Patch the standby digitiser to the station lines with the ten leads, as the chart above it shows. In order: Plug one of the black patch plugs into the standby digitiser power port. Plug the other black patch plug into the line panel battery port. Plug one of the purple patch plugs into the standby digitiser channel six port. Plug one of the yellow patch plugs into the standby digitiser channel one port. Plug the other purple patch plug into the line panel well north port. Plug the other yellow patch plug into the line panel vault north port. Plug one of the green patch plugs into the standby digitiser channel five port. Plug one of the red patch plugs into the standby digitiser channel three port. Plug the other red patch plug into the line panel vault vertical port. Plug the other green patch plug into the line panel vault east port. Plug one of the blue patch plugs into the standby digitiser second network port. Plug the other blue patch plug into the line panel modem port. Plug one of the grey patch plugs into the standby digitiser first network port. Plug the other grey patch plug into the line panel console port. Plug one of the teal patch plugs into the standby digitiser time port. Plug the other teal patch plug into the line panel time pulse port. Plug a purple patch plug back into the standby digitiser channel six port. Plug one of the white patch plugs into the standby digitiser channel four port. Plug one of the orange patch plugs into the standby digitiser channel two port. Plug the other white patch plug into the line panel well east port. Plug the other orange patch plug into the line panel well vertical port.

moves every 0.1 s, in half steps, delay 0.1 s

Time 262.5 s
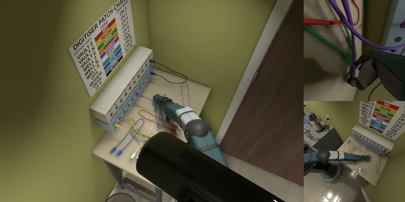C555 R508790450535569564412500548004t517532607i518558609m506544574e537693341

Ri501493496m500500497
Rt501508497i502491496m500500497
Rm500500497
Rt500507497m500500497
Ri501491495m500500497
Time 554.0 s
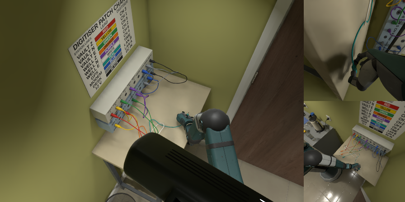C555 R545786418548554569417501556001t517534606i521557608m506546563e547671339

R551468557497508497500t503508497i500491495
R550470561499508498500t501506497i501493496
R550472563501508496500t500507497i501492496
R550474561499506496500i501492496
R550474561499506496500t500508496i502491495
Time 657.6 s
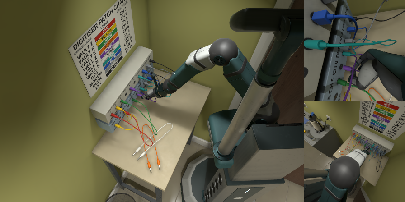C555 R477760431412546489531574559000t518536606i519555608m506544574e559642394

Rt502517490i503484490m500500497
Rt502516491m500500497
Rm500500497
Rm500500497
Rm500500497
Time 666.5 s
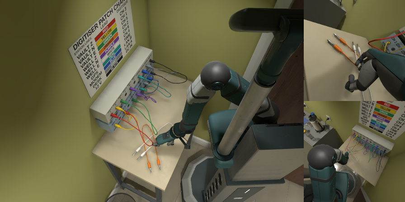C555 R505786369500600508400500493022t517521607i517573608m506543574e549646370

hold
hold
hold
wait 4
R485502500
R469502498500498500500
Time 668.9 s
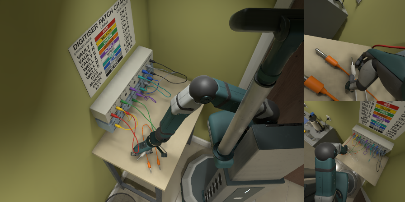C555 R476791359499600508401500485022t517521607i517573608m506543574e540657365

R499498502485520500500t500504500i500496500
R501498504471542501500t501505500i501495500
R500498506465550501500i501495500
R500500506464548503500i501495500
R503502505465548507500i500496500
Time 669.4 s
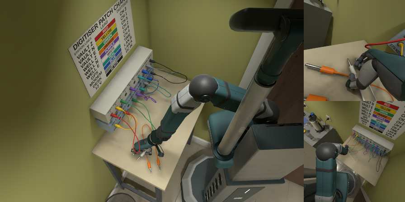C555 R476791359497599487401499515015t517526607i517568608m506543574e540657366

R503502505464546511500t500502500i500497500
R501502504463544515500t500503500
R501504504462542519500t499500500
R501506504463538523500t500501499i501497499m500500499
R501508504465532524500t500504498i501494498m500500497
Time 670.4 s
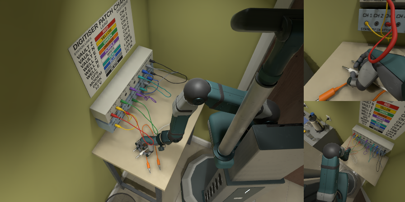C555 R475790360458578453423497564006t517531606i519561607m505543573e535665369

Rm501501502
Ri498504502m501501502
Rm501501501
Ri498503501
Ri498503501
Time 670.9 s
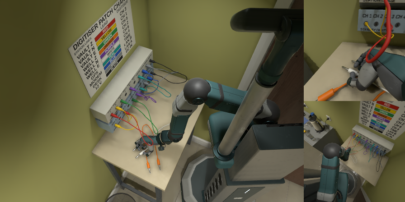C555 R475790361458578453423497564009t517530607i518564608m506544576e535665369

hold
Rm501500499
hold
hold
R503508495495502495500
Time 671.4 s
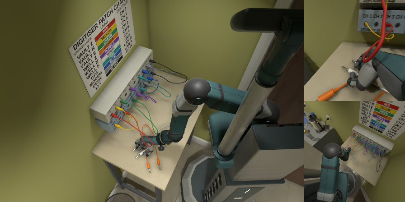C555 R475789360458578453423497564009t517530607i518564608m506544575e535665369

R504500499m501499499
R506502493m500499499
R508506486
R508512486i499500501m500500499
R504518493i499500500
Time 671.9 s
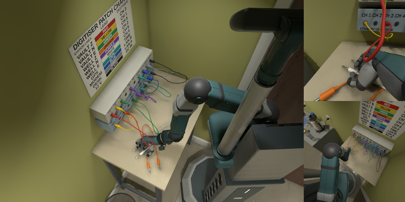C555 R476789360458577452424499565010t517530607i517566608m507543574e536664369

R501516496i499500500
Ri499500500m500501501
Ri500499500
Ri500499499m499500501
Ri500499499
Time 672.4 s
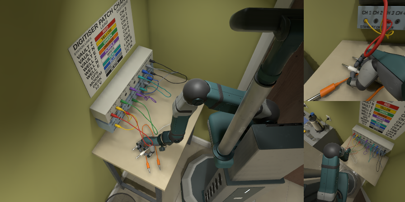C555 R477791359459577452424500565009t518531606i517565608m507544574e535665368

R499504498
Rt500501501i500496500
Rt500503501i501495500
Rt500503501
Ri501495500
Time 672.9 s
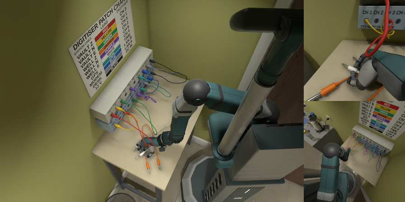C555 R477791359459577451424500565005t518533606i518561608m506543574e535666368

Rt500502500i501495500
Rt500499499i500499499
Rt500504498i500495497m500500498
Rt500508497i501492496m500500497
Rt500509497i501491496m500500497
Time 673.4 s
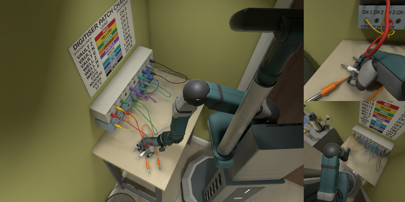C555 R476791359459577451424500565002t518533605i518558607m506544573e535666368

Rm500500497
Rm500500497
Rm500500497
Rt501509496i502491495m500500497
hold
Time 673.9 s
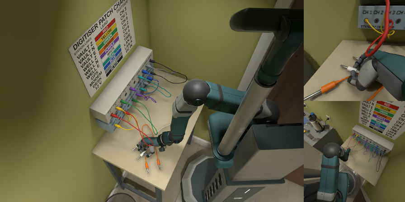C555 R476791359459577451424500565002t518534606i518558608m506544569e535666368

Rt500509496m500500497
hold
Rm500500497
Rt500510495i501490494m500501498
Rt501516492i503485491
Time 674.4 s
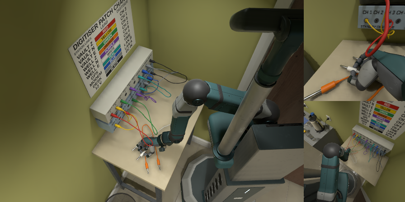C555 R476791359459577451424500565002t518534606i519558608m506544565e535666368

Rt502517491i504484490m500501499
hold
hold
R508496500i504483489m500500499
R519488499
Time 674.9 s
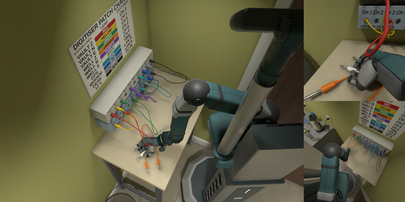C555 R477791359459577452424500565002t518534606i518557608m506545563e535665368

R542480496502498501500t502516491i504485490
R566474494501498498500t501512494i502488493
R580466494496502493500t501509496i502491495m500501499
R583454497491506487500t501511495i502489494
R575430505485516478500t502513493i503488492
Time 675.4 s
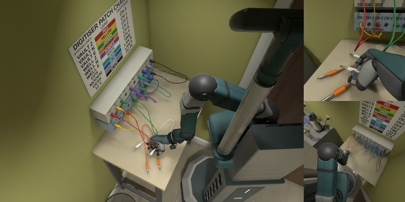C555 R492784358461578451424504565002t517534606i518557609m506545562e540658368

R564410517477526469500t502515492i503486491m500500501
R552400532468542463500t502516491i503485490
R544398546463558459500t503518490i504483489
R534408567459576467500t502517490
R524420583456588478500
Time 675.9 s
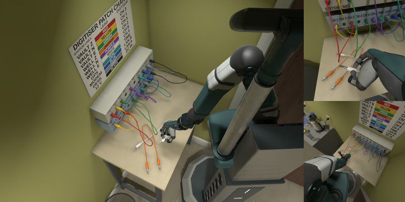C555 R508759367463574444461543582002t517535606i519557609m506546563e570630370

R499440593461590492500
R472458600467586502500
R444478597474568504500
R423494590482550506500
R414512577490534506500
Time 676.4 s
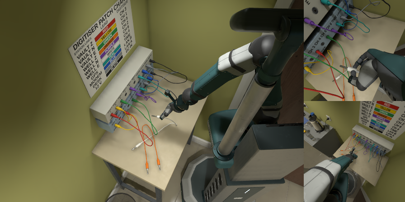C555 R499746391428559463522569569002t517535606i518557609m506546563e584624374

R417522565495522505500
R424530553497512503500
R431536542499506502500
R441536534499504502500
R451536529
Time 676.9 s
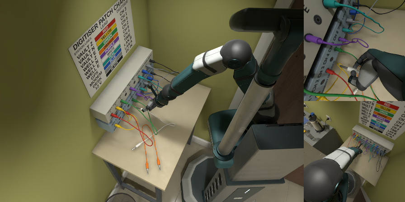C555 R477755406422555472530573561002t517535606i518557609m506546563e562636383

R467528523
R479518515
R492508508t502516491i503484489
Rt503517491i504483489
Rt502516491i503484489
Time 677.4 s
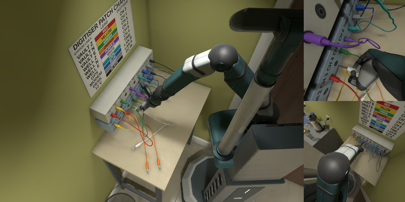C555 R471759409421555473530573561002t517535606i519558609m506546563e557641386

R500500500500500500500t502514493i502486491
Rt502510495i502490494m500500499
hold
Rt501511495i501488493
Rt501510495i501489494
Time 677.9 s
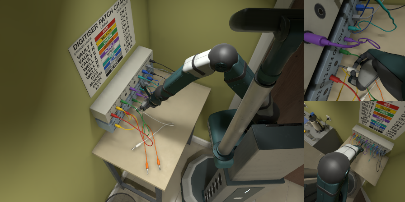C555 R471760409421555473530573561002t517535606i519558609m506546562e557641386

Rt501509496i501491495
Rm500500501
hold
hold
hold
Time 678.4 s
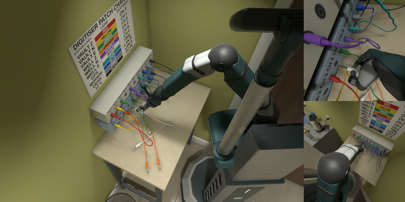C555 R471759409421555473530573561002t517535607i519558609m506546563e557641386

hold
hold
hold
hold
hold
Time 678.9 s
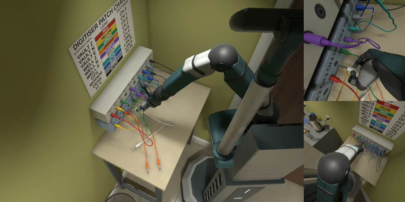C555 R471759409421555473530573561002t517535607i519558609m506546563e557641386

hold
hold
R493496504496504493500
R485494509491508485500
R485496511i502490494
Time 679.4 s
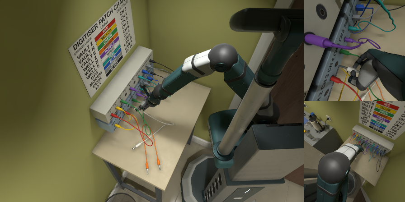C555 R470759410423558473534573559002t517535607i519558609m506546563e557641386

R488498507t502511494i502488492
R490498506500500500500t502513493i502487491
R491498504t502515492i502485490
R495498505t502516491i503484489
Rt503518490i504482488
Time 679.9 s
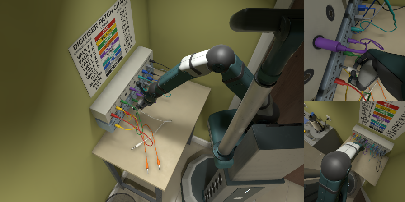C555 R468759411424559473537573557002t517535606i518558609m506546563e555643386

hold
hold
R500500500
hold
hold
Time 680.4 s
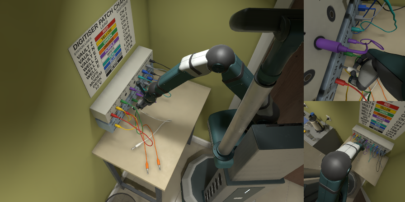C555 R467759411424559473537573557002t517535606i518558609m506546563e555643387

hold
hold
hold
R495500503499508510500
R490502506497518520500
R490502508496520524500
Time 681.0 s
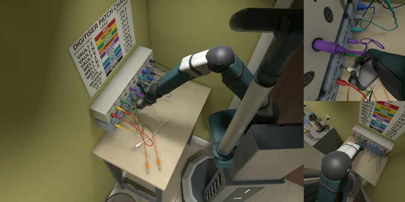C555 R467759412420555477536576555002t517535606i518558609m506546563e555643386

R490502506496518522500
R493500504496512514500
R495498503498504506500
R497498503
hold
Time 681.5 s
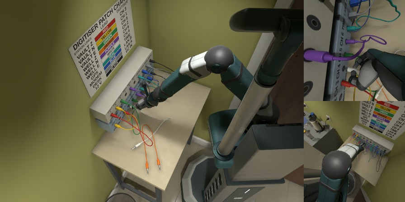C555 R465759413411543485531581549002t516535606i518558609m506546563e554644386

hold
hold
R491500504
R486500507
R483498510
R480498511
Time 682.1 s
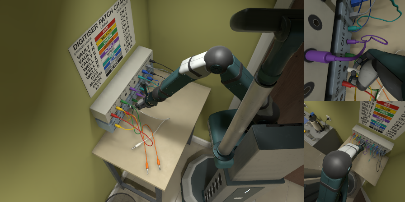C555 R464759413411543485531581549002t516535606i518558609m506546563e554644387

R477500510
R474500512
hold
hold
R484498506
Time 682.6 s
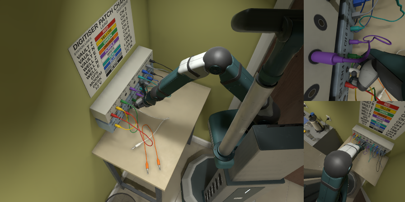C555 R462759414411543485532581549002t514535606i518558609m506546563e553645387

hold
hold
R484498506
R482498506
hold
hold
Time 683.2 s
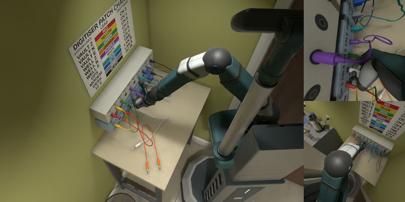C555 R462759414411543485532581549002t514535606i518558609m506546563e552646387

hold
hold
hold
R484498506
hold
hold
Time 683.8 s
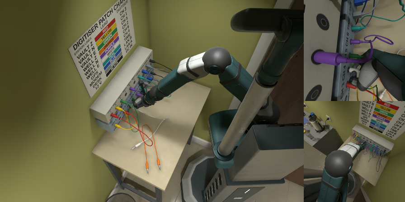C555 R461759415411543485532581549002t514535606i518558609m506546563e552646387

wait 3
R493500502t505516491i504484489m500499501
R500500500t504508496i502492494m500499505
R502500499t503499500i500502498m500499508
Rt502496501i499506499m500499509
R504500499t502496502i499506500
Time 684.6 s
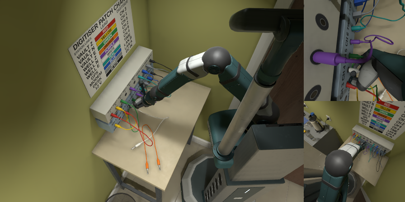C555 R461759415411543485531581549002t516534606i518558608m506544567e553645387

R505500497t501496501i499505500m500499505
R503500495t501499499i500503500m500500504
Rt500500499
Rt500501499i500501500
Rm500501502
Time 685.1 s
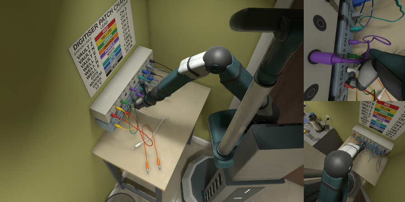C555 R463759414411543485531581549009t518530607i518565608m506543575e553645387

R498500499500500500500i500499500
hold
R500502500i500498500
R503502497501500502500
R505502495501500504500m499500501
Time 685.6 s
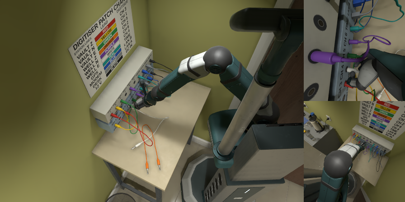C555 R463759414411543485531581549008t518531606i518565608m506544575e553645387

R508502494501500504500i500499500m499500500
R510502492501500504500
R512502493499502504500m500500499
R510502492499502504500
R510502492501500504500
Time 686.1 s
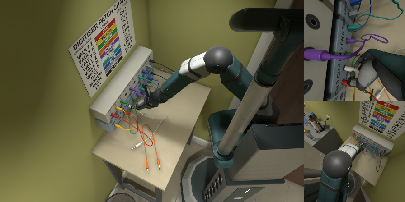C555 R464759412409540485528582550008t518531606i518563608m506544575e554644386

R508502494501500504500m500500499
R505500497
hold
hold
Rm501499500
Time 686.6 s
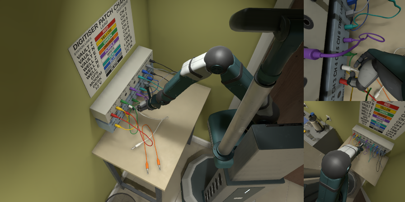C555 R466759411408538486526583550008t518531606i518563608m506544574e554644386

Rt500502500i500498500
R499500502t500505500i501495500
R498500501
R498500501i501495500m499500500
Ri500495500
Rt500501500i500495500
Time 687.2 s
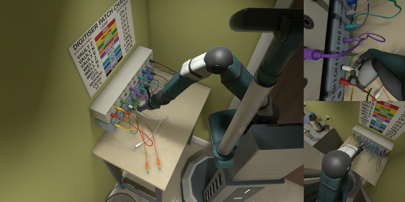C555 R466759411408538486526583550000t518536606i519557608m506543574e554644386

Rt500497500i500495500
R495500503t500499499i500499499
R488500505t501506497i502493496m500501499
R488500507t502514493i503488492m500500497
R486498507t502517491i503485491m500500497
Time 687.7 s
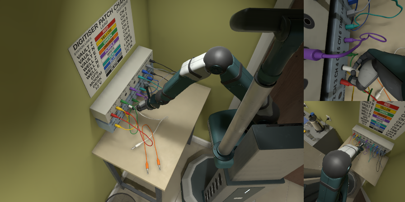C555 R465760411409538486526583550000t518536606i520554607m506543573e553644386

Rm500500497
Rm500500497
Rm500500497
Rm500500497
Rm500500497
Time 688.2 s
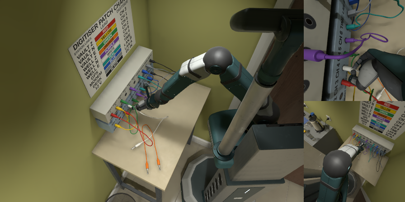C555 R464760412409538486527583550000t518536606i519554607m506544569e553645386

hold
Rm500500497
hold
R491498502
Ri503484490m500501498
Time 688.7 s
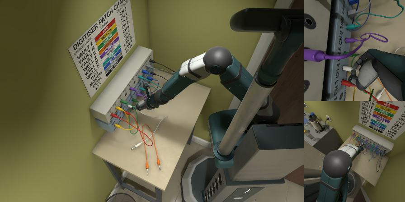C555 R464760412409538486527583550000t518537606i519554607m506544565e553645386

Ri503485490
R498498499t502510494i502492494m500500502
R501500498t500500499i499504499m500499507
Rt500492500i499511500m500500508
R504498501t499493500i497512500m500500507
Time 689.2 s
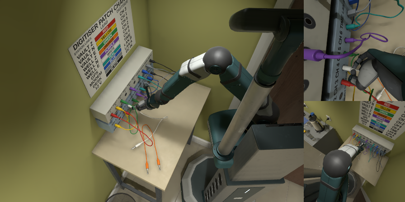C555 R464759412408538486526583550000t518536605i520555607m506544568e553644386

R512496501t499491501i498510501
R520492501500502500500t500496501i499504500m500500506
R532484498t500498501i500500501
R538478495i500499500m500500502
R541476494500502500500t500501500m500500499
